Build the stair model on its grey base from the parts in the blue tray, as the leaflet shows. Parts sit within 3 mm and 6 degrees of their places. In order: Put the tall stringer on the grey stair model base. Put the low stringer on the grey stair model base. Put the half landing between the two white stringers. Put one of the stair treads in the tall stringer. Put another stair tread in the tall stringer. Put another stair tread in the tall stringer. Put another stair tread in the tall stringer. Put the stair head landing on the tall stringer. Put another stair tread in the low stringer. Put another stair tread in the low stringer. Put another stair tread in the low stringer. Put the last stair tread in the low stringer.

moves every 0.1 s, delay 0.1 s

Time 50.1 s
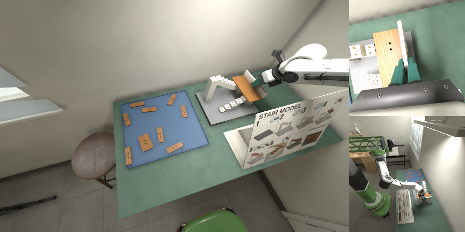C560 R607619367489591539596500528012e634524271 E483560

R498502499500499500500
hold
R500501500
R500502500
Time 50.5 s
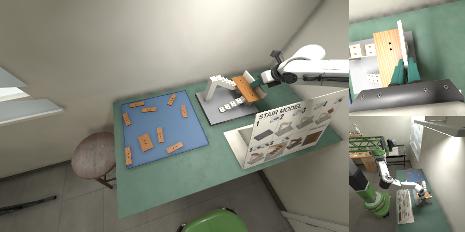C560 R606619367489591539596500529012e634524272 E483560

R500503500
R500504499
R500504500
R500504500
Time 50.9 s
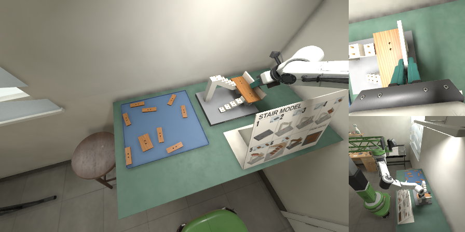C560 R606621367489591539596500529012e634526272 E483560

R500503500
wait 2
R500500499
R500500500500500500514
hold
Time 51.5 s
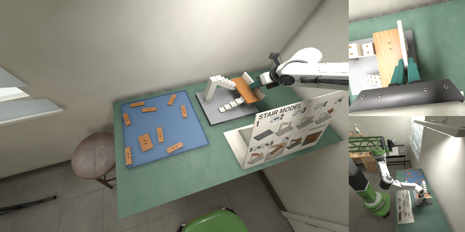C560 R607622367488591539596500529012e634526272 E483560

hold
hold
R500499500
hold
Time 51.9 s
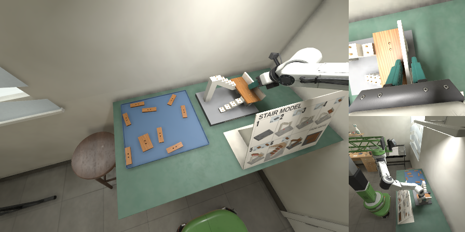C560 R607622367488591539596500529026e634526272 E483560

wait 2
R501490495
R502478491
R499466488
R491462487e505468487
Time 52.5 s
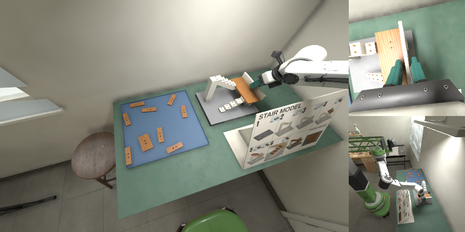C560 R607618365489591539596500529026e635523270 E483560

R473471486500499500500
R457486486500498500503
R447499487
R446505487500498500500
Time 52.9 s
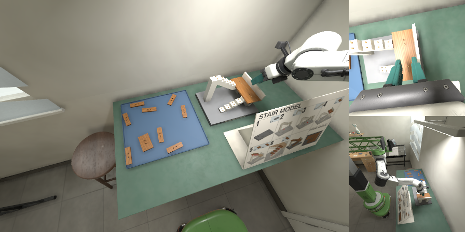C560 R594606359488591539595499531026e636515268 E483560

R446509487
R447511487500498501504
R447512487500498501500
R448512487500498500500
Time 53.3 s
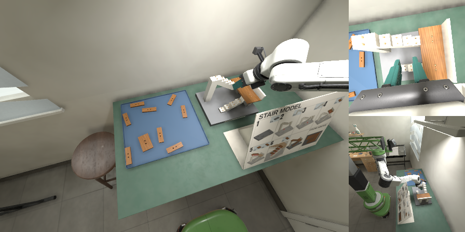C560 R575609354487591539595500532030e634521272 E483560

R448512487500498500500
R447512487
R447512487500498500500
R447512487500498500500
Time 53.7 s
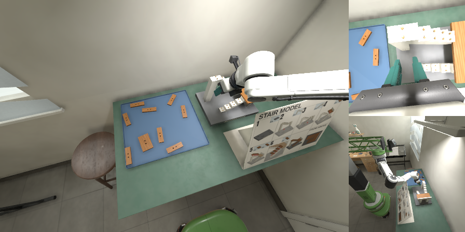C560 R550615348486591538594500535030e625533284 E483560

R448511487500498500500
R448511487500498500500
R448511487
R447512487500498500500
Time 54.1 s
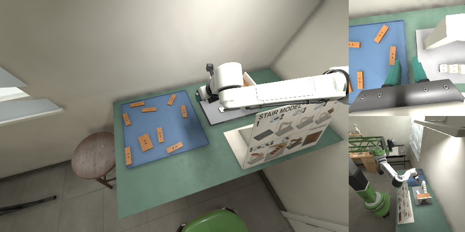C560 R528620343485591538593499538030e612542294 E483560

R447512487
R448511487500498500500
R448511487
R447511487500498501500
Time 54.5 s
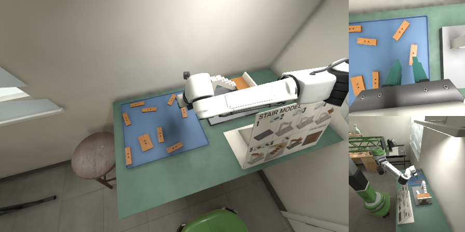C560 R509624338484591537592499540030e599548301 E483560

R447512487
R448511487500498500500
R448511487500498500500
R448511487500498500500
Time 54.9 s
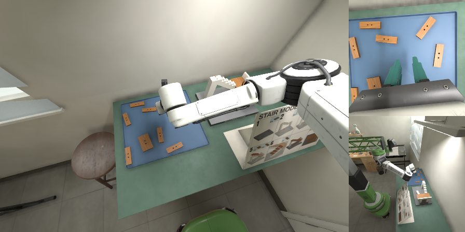C560 R484630332483591537591500542030e574556307 E483560

R448511487500498500500
R447511487
R447511487501498501500
R448511487
